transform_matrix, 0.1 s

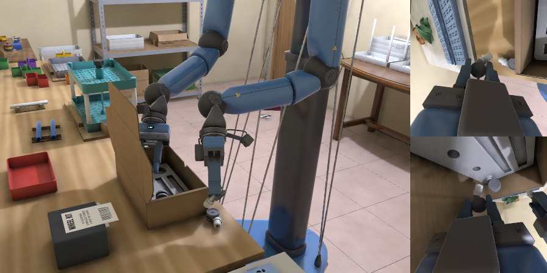R 526 107 105, 42 64 -65, -83 55 0, 33. L 433 297 112, 32 61 -72, -38 -61 -69, 33. Base. Camera 856 961 617, -46 -78 -42, -87 50 2
right matrix: -0.359 -0.832 0.422 0.526 -0.538 0.554 0.635 0.107 -0.763 0.000 -0.647 0.105; gripper: 0.033
left matrix: 0.866 -0.383 0.320 0.433 -0.498 -0.612 0.615 0.297 -0.039 -0.692 -0.721 0.112; gripper: 0.033
base: 0.000 0.000 0.000

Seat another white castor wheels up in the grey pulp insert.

right matrix: -0.358 -0.832 0.423 0.525 -0.538 0.554 0.635 0.107 -0.763 0.000 -0.646 0.106; gripper: 0.023
left matrix: 0.721 -0.614 0.323 0.438 -0.648 -0.430 0.629 0.290 -0.247 -0.662 -0.707 0.121; gripper: 0.023
